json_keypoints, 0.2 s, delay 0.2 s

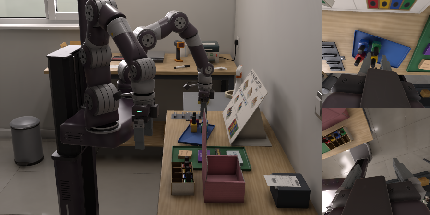R 258 -358 291, 0 0 -100, 0 -100 0, 94. L 369 381 111, -1 0 -100, 1 -100 0, 30. Base. Camera 558 -1494 821, -20 92 -34, 98 21 -1
{"right": {"points": [258.5, -358.2, 410.5, 258.3, -301.4, 290.5, 258.3, -415.4, 290.6]}, "left": {"points": [370.0, 381.2, 231.1, 369.1, 356.2, 111.1, 368.8, 405.8, 111.0]}, "base": [0.0, 0.0, 0.000]}

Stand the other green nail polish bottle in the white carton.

{"right": {"points": [258.2, -358.3, 410.5, 258.1, -301.5, 290.5, 258.1, -415.5, 290.6]}, "left": {"points": [371.8, 381.7, 205.3, 370.6, 356.7, 85.3, 370.8, 406.4, 85.3]}}
